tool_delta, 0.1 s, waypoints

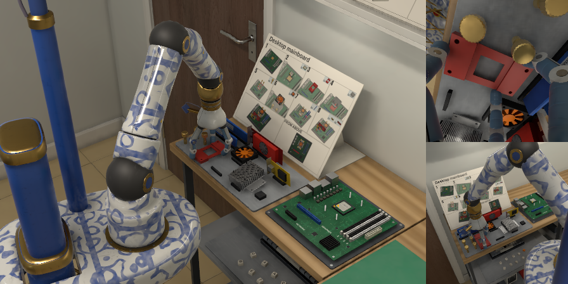R -45 1188 1668, 0 100 0, 86 0 50, 85, tips 0 -72 147, 36 21 149, -33 17 149. Base. Camera 1212, -2 57 82, 100 4 0

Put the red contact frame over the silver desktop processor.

R499500501501499500486t500508502i485492498m515494497 B500500500
